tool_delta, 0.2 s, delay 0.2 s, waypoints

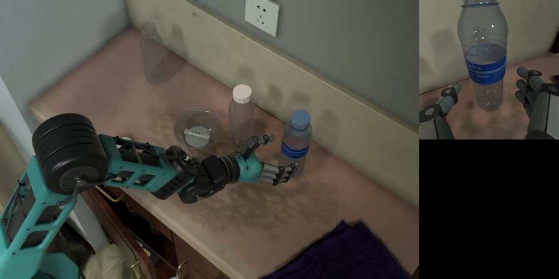R 136 971 614, 86 26 43, 45 0 -89, 78, tips 0 -48 122, 19 44 123, 0 44 123, -19 44 123. Camera 2071, -2 83 56, 100 2 0

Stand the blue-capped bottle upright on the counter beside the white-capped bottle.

R527499446499470500501t500501500i500501500m500500500r500501500
